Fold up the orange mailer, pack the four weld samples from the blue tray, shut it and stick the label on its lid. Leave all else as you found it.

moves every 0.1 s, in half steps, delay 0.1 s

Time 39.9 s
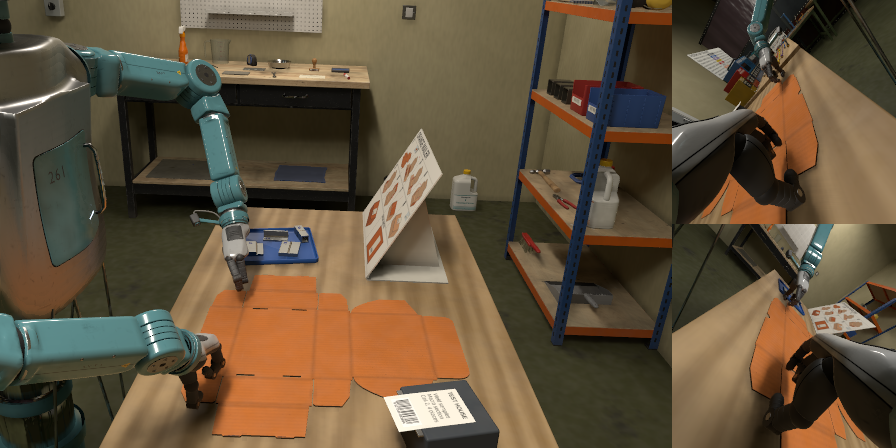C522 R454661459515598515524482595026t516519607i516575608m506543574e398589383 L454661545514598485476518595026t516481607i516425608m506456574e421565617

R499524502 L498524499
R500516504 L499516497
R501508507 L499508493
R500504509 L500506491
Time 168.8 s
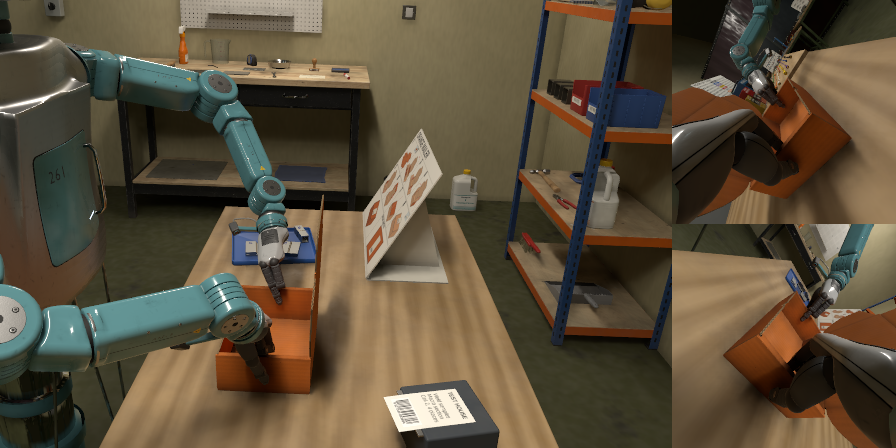C522 R477654464525597504507494600005t514532624i516557623m506546558e409598398 L478652522526594476496526597000t515465624i517447626m507455562e434568601

R499492495514496499500t501492500i499509501m500499505 Lt508470486
R499488495521496500500t501493500i499509501m500499509
R500488496523494499500i500508501m500499511
R500492496522494498500t500499500i500504501m500499505
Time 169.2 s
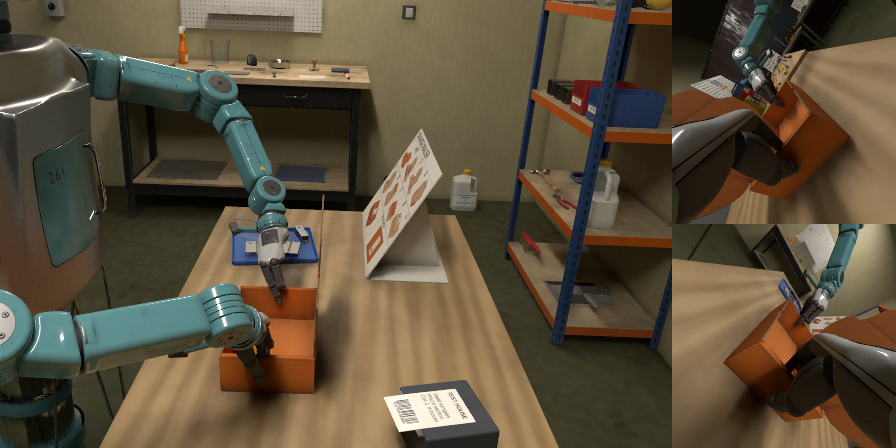C522 R477652464525595517504481598016t515525624i515567624m506544567e406599397 L478652522526594476496525597000t516465624i517447626m507455562e434568601

R502494497513496498500i500502501m500500506
R501498498505500499500m500499504
hold
Rm500500502
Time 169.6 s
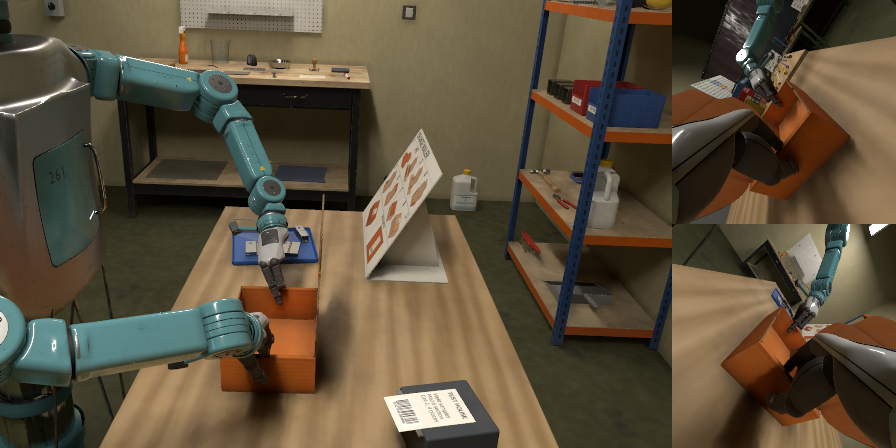C522 R477651464526594524503475597017t515525624i516569625m507543573e405600397 L478652522526594476496525597000t516465624i517447626m507455562e434568601

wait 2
R504500500500496500500 L499498502500502500500t504484495i502515494
R510500499500494500500 L499498502500506500500t501500500i500501500
R509500500502496501500 L499496502497504501500t500501500i500499500
R503498499503498499500 L499496502496502500500t500501500i500499500
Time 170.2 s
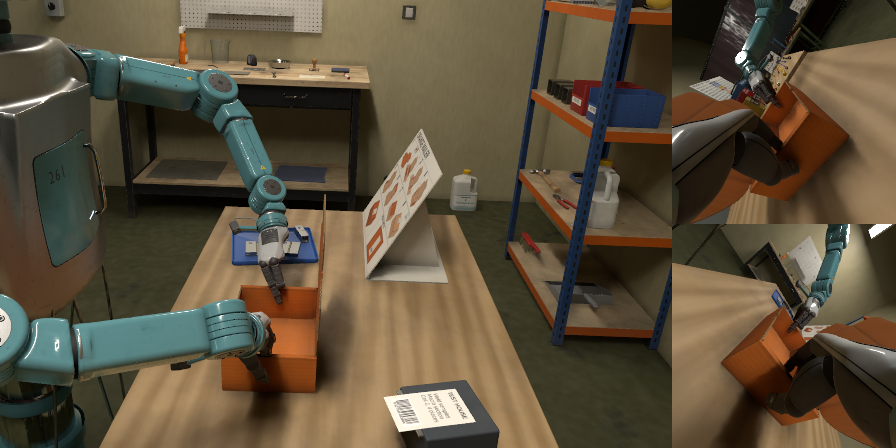C522 R478651464525594524500475597017t515525624i516569625m507543574e406600398 L478651522526594476499525597002t516466625i516445627m507455562e434567601

R501490498503498499500 L497490501496502500500t500501499i500499499
R499484497e503488490 L498482499t501500499i500496500
R500468500495502501500 L502466497506498501500t500505499i499486499m500501504
R500454504485504503500 L500454496515496502500t500510499i499479498m500502507
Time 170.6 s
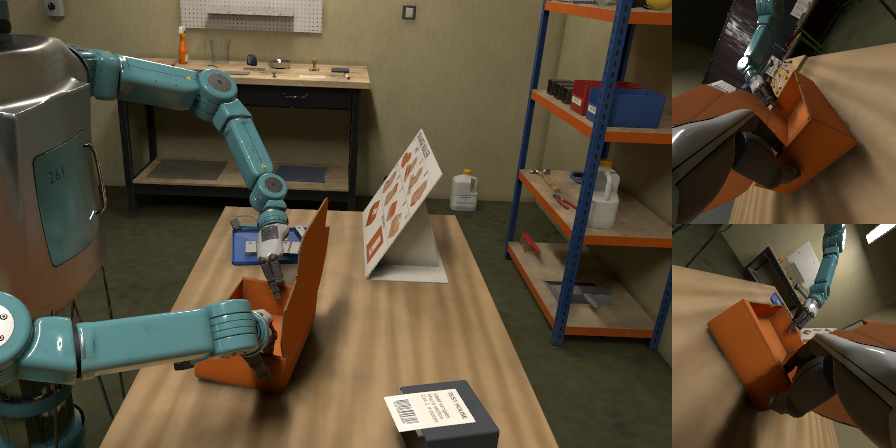C522 R478649463525593526499474596017t515525624i516569625m507543574e407597396 L478648522525593474499527596005t516470624i516445626m507455562e434564602

R500444504478506502500 L499442495522496501500i499486497m500501508
R500436504478506502500 L499438497522494501500t500503500i500494499
R499432502486504501500 L503432499515496502500t500498501i500501501m500500505
R499432502493502501500 L502432501508498502500
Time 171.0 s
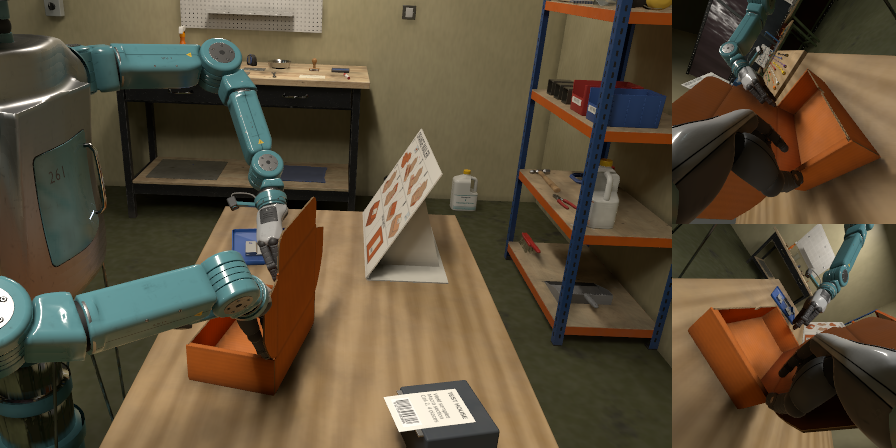C522 R478636464525596511504488599017t515525624i516569625m507543574e411590393 L478636522525596488496513599021t515478624i515429625m507456571e438542596

R501430503 L499432502
R502436501497500501500 L500436500502500501500
R500460500 L500460500
L500486500
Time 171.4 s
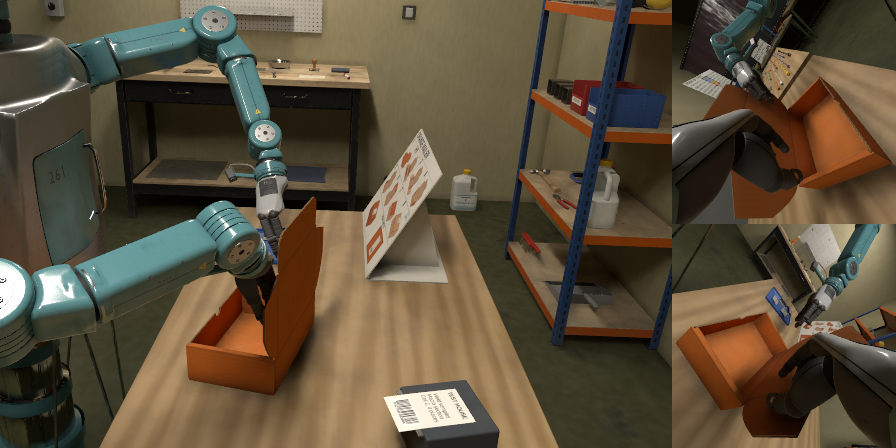C522 R478622464525597508504490599017t515525624i516569625m507543574e413585392 L478622522525596491495511599018t516476625i515430626m507457574e436530594

hold
hold
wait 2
R500500500 Lt499504501i500495501m499500505
Lt499515502i500486502m499496521
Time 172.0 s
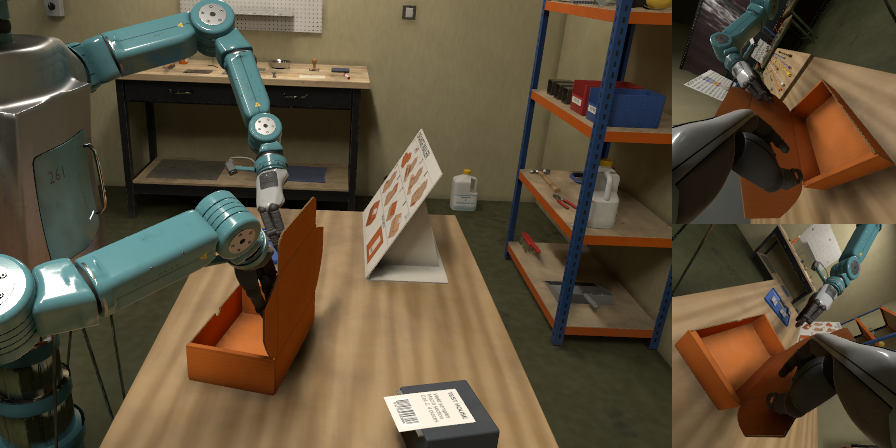C522 R478622464525597508504490599017t515525624i516569625m507543574e413585392 L478622522525596491495511599018t516476625i515430626m507457574e436530594

Lt500526501i501476501m497475543
Lt500529498i503474499m496452544
Lt500522496i506478496m498443528
Lt500512497m501460509
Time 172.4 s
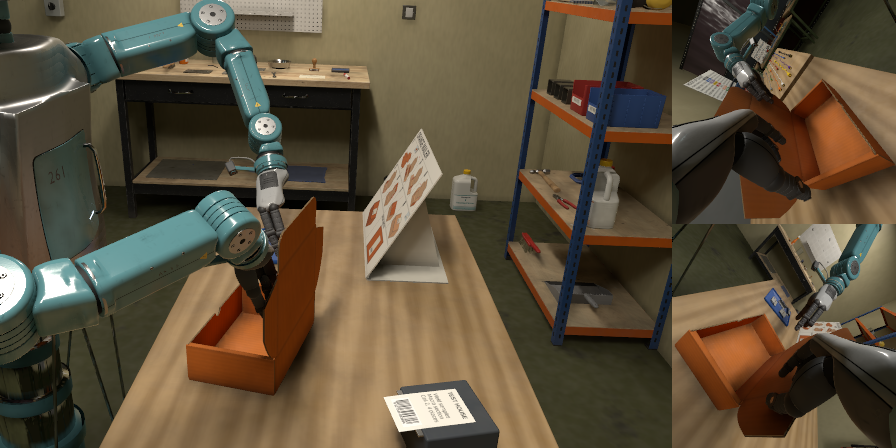C522 R478622464525597508504490599017t515525624i516569625m507543574e413585391 L478622522525596491495511599076t515504625i517402626m503424622e436530594

Lm502480500
hold
hold
Rt500497501i500505501m499500504
